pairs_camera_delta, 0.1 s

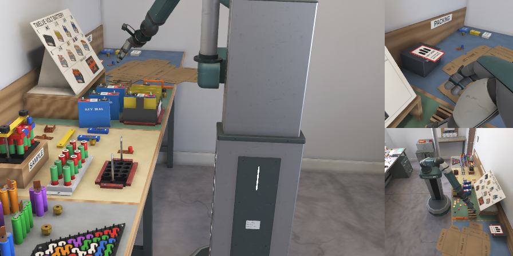R -330 -317 1996, -61 75 24, -10 -37 92, 61, tips 15 8 125, 21 83 125, 4 84 125. Base. Camera 1431, 4 -93 -37

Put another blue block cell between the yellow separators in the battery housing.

position x=+0 y=+0 z=+1 rotation rx=+0.1 ry=+0.0 rz=+0.0 grip=+1 thumb thumb_x=+0 thumb_y=+0 thumb_z=+0 index index_x=+0 index_y=+1 index_z=+0 middle middle_x=+0 middle_y=+1 middle_z=+0 | base forward=+0 left=+0 turn_left=+0.0
